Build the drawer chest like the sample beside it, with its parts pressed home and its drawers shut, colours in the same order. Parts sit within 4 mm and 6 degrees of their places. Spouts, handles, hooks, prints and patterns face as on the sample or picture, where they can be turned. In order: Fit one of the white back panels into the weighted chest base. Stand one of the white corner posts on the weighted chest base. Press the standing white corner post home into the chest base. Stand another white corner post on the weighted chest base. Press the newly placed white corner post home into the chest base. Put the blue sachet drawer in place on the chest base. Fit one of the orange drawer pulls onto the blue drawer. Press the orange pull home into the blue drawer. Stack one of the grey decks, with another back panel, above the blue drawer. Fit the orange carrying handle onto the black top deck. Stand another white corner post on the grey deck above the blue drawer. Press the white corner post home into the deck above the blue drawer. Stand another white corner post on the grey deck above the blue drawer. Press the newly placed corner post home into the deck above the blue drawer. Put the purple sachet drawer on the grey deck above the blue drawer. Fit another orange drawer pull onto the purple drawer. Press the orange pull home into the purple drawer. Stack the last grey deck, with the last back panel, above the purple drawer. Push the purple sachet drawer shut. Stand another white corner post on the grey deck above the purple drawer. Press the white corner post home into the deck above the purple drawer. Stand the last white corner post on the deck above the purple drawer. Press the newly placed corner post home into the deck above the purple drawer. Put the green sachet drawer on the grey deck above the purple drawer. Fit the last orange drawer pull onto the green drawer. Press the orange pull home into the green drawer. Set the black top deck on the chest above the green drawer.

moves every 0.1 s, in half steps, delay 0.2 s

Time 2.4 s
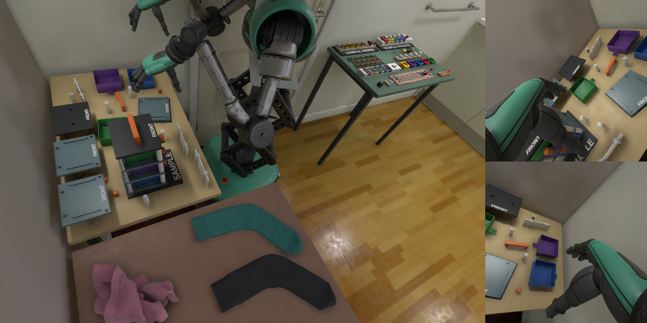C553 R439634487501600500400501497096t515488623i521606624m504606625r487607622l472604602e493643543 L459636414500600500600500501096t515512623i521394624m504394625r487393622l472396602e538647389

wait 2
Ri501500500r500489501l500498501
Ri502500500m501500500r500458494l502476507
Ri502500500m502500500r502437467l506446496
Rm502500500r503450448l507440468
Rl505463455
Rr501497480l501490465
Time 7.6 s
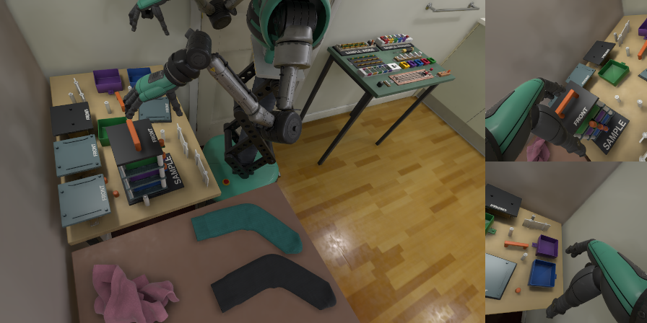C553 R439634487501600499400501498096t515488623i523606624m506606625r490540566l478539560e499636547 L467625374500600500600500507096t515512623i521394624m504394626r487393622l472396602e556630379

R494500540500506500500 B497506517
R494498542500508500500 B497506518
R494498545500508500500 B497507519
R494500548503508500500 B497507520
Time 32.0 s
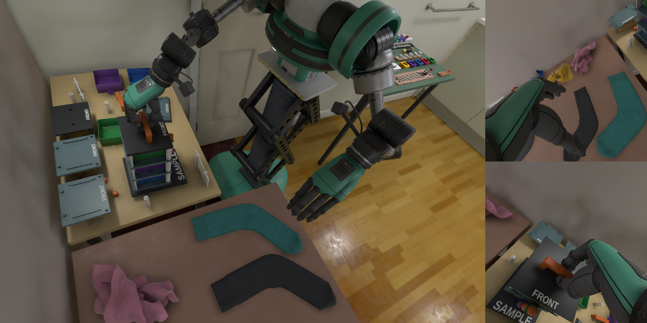C553 R460638373500600500412501452004t518537623i523558626m508555625r490543556l478541551e487614467 L563625322500600500580500560096t515512623i521394624m504394626r487393622l472396602e635630375

R490500507499500493500
R484498507499500493500
R483496506497500494500
R484496504497500494500
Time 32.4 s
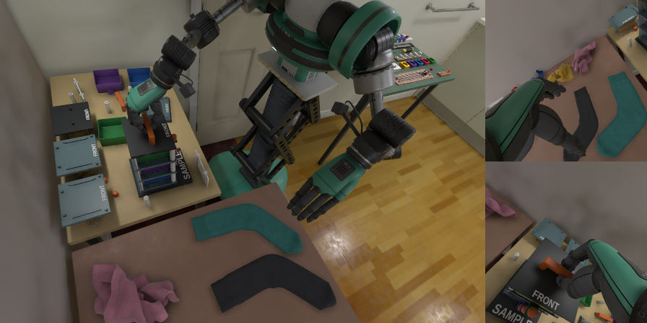C553 R460640373505600500412504452004t518537623i523558626m508555625r490543556l478541551e487615468 L563625322500600500580500560096t515512623i521394624m504394626r487393622l472396602e635630375

R489498503499502496500
R493500504
R497500503499500499500e496498504
Ri498486494m497485491e496498504
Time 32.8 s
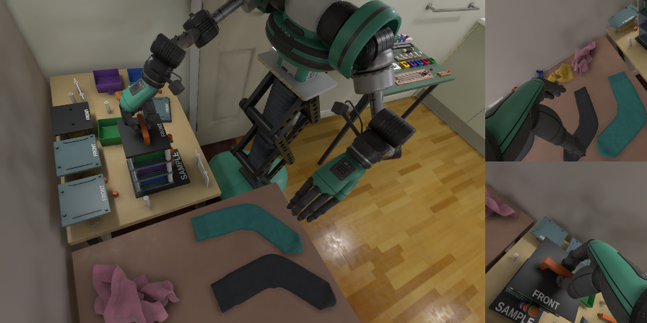C553 R457641373509600498412507453003t518538623i523558626m508555624r490543556l478541551e486614468 L563625322500600500580500560096t515512623i521394624m504394626r487393622l472396602e635630375

hold
hold
R501506501t502520491i499490496m498491495
R501508501t501507498i500496499m499497499
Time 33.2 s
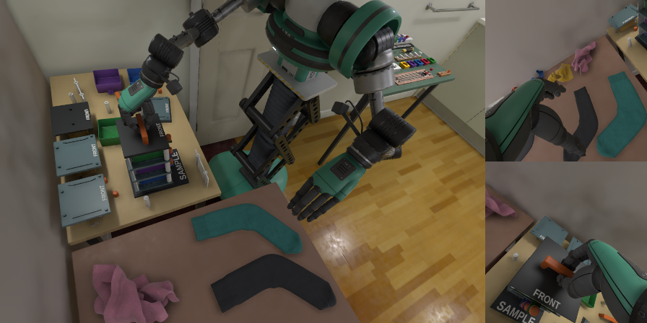C553 R457641374510599498412508453000t518540623i523557625m507552623r490543556l478541551e486614469 L563625322500600500580500560096t515512623i521394624m504394626r487393622l472396602e635630375

Rt500497501i500501501m501503502
R501498501t499495501i499502500m501505502
R501498501501500499500t499495501i499502500m501505501
Rt500495500i499502499m501504500
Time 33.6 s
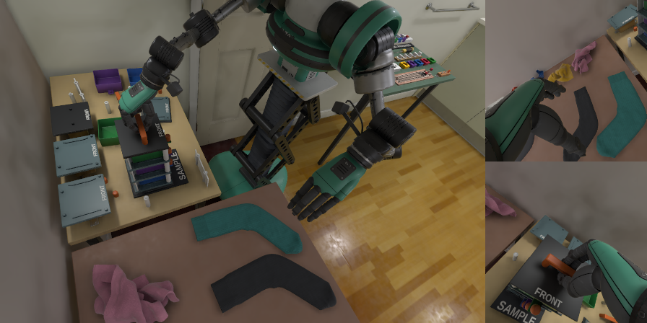C553 R456643374510600498412507453000t519541622i524558626m507551623r490543556l478541551e486615469 L564625322500600500580500560096t515512623i521394624m504394626r487393622l472396602e635630375

R501498501t499493501i500506500m501508501r500499501l500499501
Rt498487501i500511500m500514501r500499502l501498503
Rm499513501r500500505l500499504
Rt498493501m499508501r500499504l500499503
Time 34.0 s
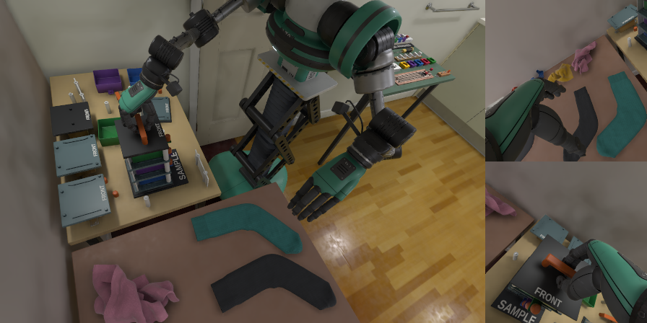C553 R457642374510599498412508453012t518534623i523563625m508559624r490542556l478541551e486614469 L564625322500600500580500560096t515512623i521394624m504394626r487393622l472396602e635630375

R500500500t498497501i501502500m499503501r500499507l501499505
hold
R500500500r500499504l501500504
R499502499m500501500
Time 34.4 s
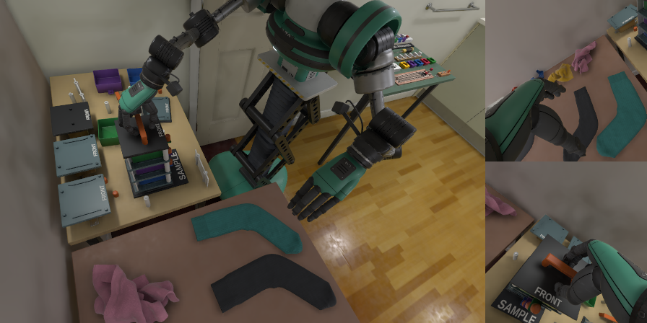C553 R457642374510599498412508453031t515524624i524570625m507569625r490541563l479539557e486614469 L564625322500600500580500560096t515512623i521394624m504394626r487393622l472396602e635630375

hold
hold
R499480501t500498500i500501500m500501500
R501460507500498500500t500494500i500506500m500506500
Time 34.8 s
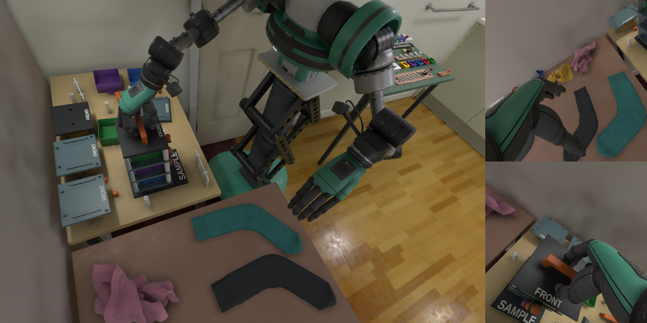C553 R457643374510599498412508453032t515524625i524571625m507570625r490540566l479539560e486614469 L564625322500600500580500560096t515512623i521394624m504394626r487393622l472396602e635630375

R510448527500494503500t500494500
R518448549499490504500e470500547
R517464576499484507500e463510576
R513486595500476508500
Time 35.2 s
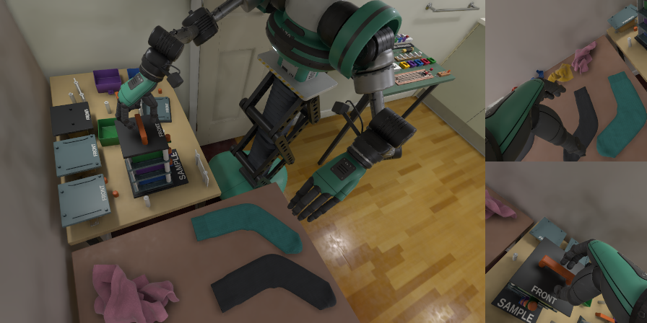C553 R458634377509600498414507450042t515519625i524576625m507576625r490540566l479539560e483613473 L564625322500600500580500560096t515512623i521394624m504394626r487393622l472396602e635630375

R503518596500474508500
R496546589500474508500
R496568578500478506500
R499580566500484506500
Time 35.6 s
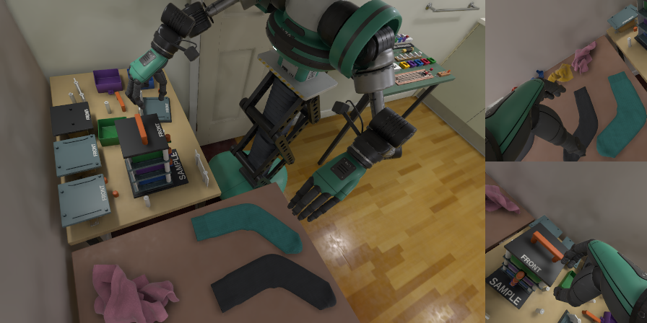C553 R459634396502600498423500437044t515518625i524576625m507576625r490540566l479539560e478620495 L564625322500600500580500560096t515512623i521394624m504394626r487393622l472396602e635630375

R501588555500488503500
R503594542500492503500
R501598527
R503600514500498500500
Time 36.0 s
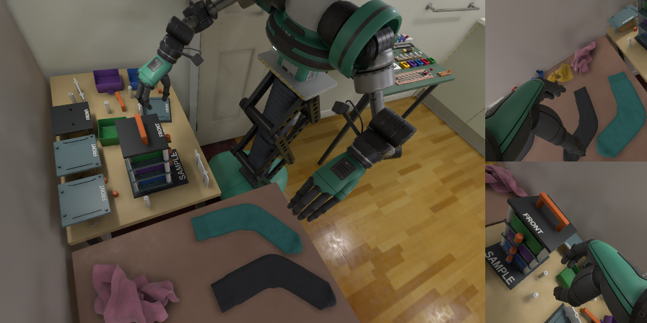C553 R459652409499600497430497428044t515518625i524576625m507576625r490540566l479539560e482626513 L564625322500600500580500560096t515512623i521394624m504394626r487393622l472396602e635630375

R501592507500498500500e517516517
R500580503
R499562501
R501546499
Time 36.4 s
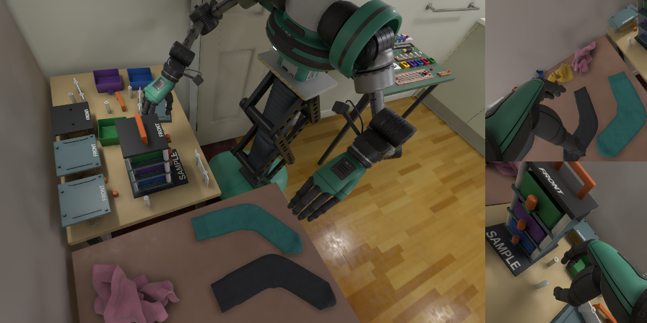C553 R459672412498600497432497427044t515518625i524576625m507576625r490540566l479539560e486630517 L564625322500600500580500560096t515512623i521394624m504394626r487393622l472396602e635630375

R500524500
hold
R500500500
hold
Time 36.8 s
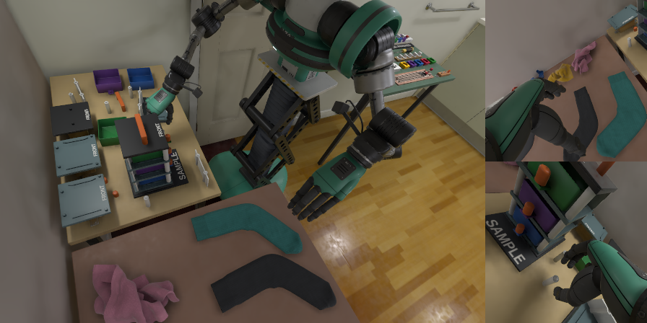C553 R459680412498600497432497427044t515518625i524576625m507576625r490540566l479539560e488631517 L564625322500600500580500560096t515512623i521394624m504394626r487393622l472396602e635630375

R500500500t500505500i500497500m500498500
R501508501t500511500i500492500m500492500
R503520500t500514500i500488500m500488500
R503528500t500512500i500488500m500488500
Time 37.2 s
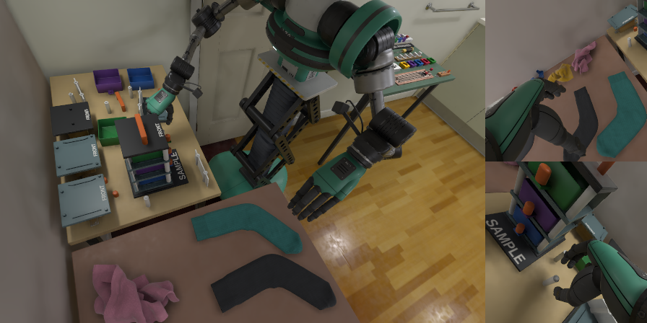C553 R459681412498600497432497427040t515520625i524575625m507575625r490540566l479539560e488632517 L564625322500600500580500560096t515512623i521394624m504394626r487393622l472396602e635630375

R501530499i500488500m500488500
R500528500t500504500i500495500m500495500
R499522501i499498500
R499514501t501506498i499498499m499498499l500500499
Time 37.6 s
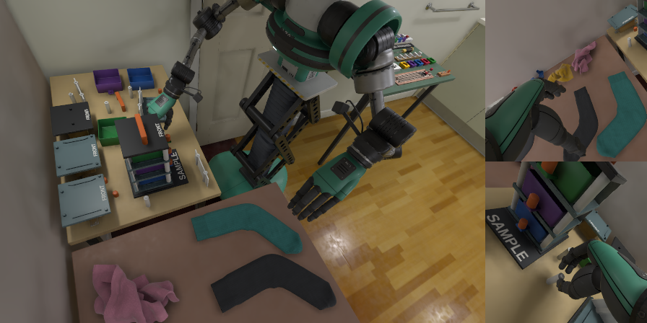C553 R460687412498600497432497427011t515534625i524560626m507560625r490540566l479539560e490633516 L564625322500600500580500560096t515512623i521394624m504394626r487393622l472396602e635630375

R500508500t501512496i499494498m499495498r500500497l500500497
Rt501515494i499492497m499493497
Rt501513495m500494497r500500497l501500497
Ri498492497m500494497r500500497l501501498
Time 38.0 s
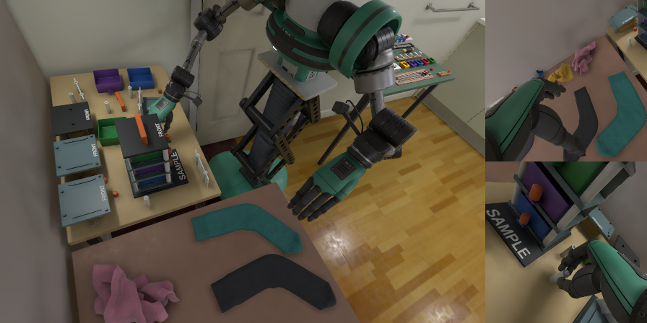C553 R460689412498600497432497427007t515537624i524559625m506558625r490540564l479539558e490634516 L564625322500600500580500560096t515512623i521394624m504394626r487393622l472396602e635630375

Rl501501498
Rr500500497l500500498
Rl500500498
Rr500501497l500500498
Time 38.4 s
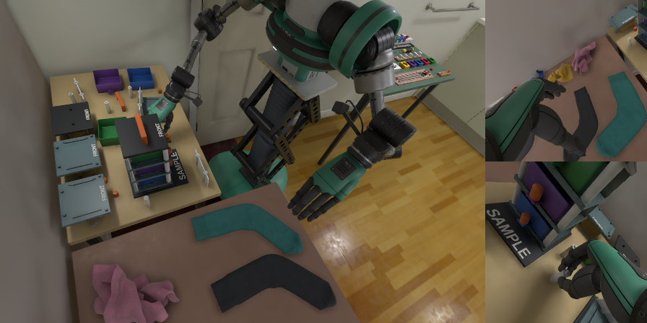C553 R460689412498600497432497427006t515537623i524558625m506558624r490540561l479540555e490634516 L564625322500600500580500560096t515512623i521394624m504394626r487393622l472396602e635630375

hold
Rl500501498
hold
R500496500r499501499
